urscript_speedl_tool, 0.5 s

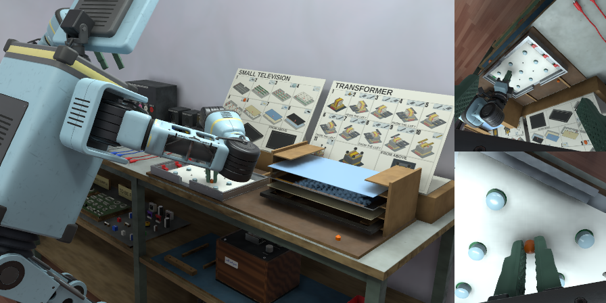R -37 522 1490, 0 100 1, -99 0 11, 12. L -393 179 1672, 44 88 -19, 24 9 97, 110. Base. Camera 1353, 1 28 96, 100 -3 0

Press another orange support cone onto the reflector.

speedl(in_tool([0.000, 0.000, -0.028, 0.01, -0.01, 0.00]), a=5) # right
rq_move(193) # right
speedl(in_tool([0.000, 0.000, 0.000, 0.00, 0.00, 0.00]), a=5) # left
rq_move(0) # left
set_base([0.000, 0.000, 0.000])
